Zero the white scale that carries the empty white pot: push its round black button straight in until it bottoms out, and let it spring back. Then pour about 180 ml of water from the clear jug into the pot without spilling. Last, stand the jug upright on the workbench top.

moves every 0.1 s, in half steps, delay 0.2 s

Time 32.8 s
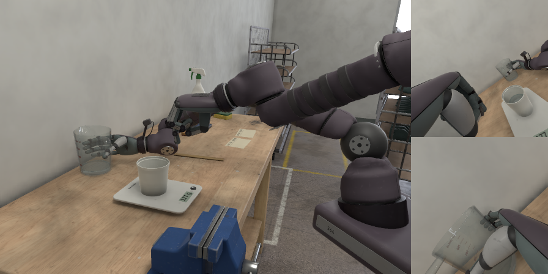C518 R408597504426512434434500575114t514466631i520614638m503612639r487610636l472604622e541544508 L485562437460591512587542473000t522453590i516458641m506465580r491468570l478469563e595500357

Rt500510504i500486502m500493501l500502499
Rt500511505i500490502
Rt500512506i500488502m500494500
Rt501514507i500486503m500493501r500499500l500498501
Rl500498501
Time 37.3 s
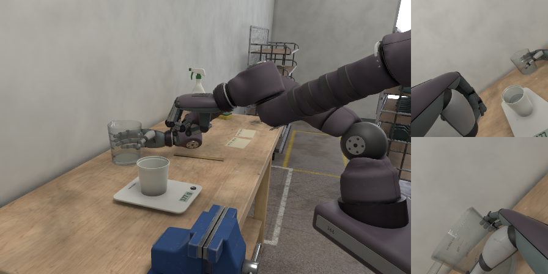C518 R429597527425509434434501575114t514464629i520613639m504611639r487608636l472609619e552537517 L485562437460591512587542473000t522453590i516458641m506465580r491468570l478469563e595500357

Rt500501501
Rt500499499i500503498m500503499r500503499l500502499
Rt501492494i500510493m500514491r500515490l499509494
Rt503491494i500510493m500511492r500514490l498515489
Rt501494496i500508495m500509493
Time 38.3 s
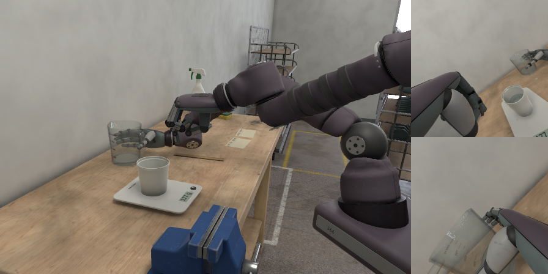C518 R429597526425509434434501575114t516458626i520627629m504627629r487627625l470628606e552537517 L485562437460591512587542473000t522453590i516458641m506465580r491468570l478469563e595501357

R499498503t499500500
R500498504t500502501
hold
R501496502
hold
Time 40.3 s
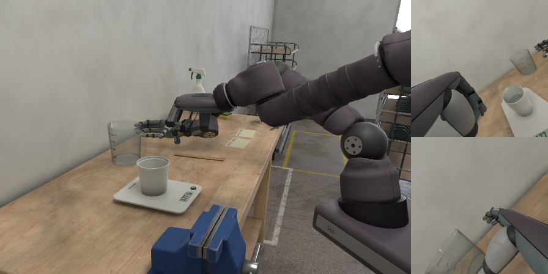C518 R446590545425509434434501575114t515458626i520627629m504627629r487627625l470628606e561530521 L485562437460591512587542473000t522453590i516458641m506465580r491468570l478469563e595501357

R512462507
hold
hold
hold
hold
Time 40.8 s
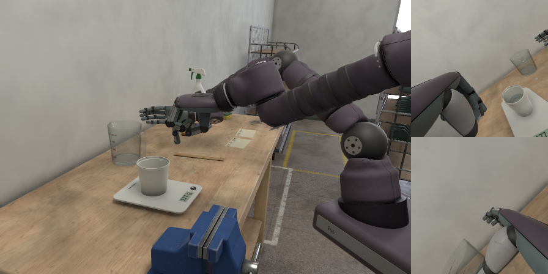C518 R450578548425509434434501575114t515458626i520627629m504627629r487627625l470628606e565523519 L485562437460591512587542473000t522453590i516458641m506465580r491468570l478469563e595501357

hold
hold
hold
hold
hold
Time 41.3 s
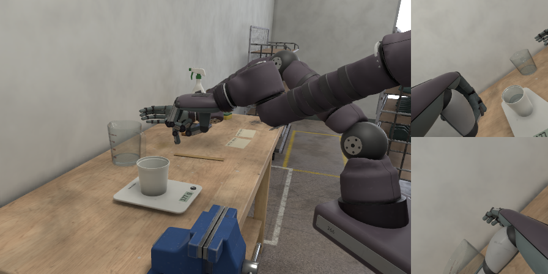C518 R450578548425509434434501575114t515458626i520627629m504627629r487627625l470628606e565523519 L485562437460591512587542473000t522453590i516458641m506465580r491468570l478469563e595501357

hold
hold
hold
hold
hold
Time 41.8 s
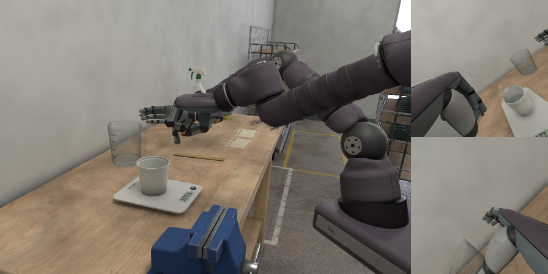C518 R450578548425509434434501575114t515458626i520627629m504627629r487627625l470628606e565523519 L485562437460591512587542473000t522453590i516458641m506465580r491468570l478469563e595501357

hold
hold
hold
hold
hold
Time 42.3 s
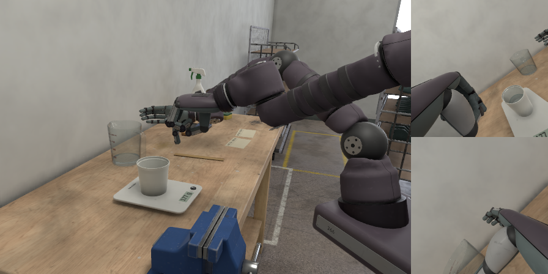C518 R450578548425509434434501575114t515458626i520627629m504627629r487627625l470628606e565523519 L485562437460591512587542473000t522453590i516458641m506465580r491468570l478469563e595501357

done
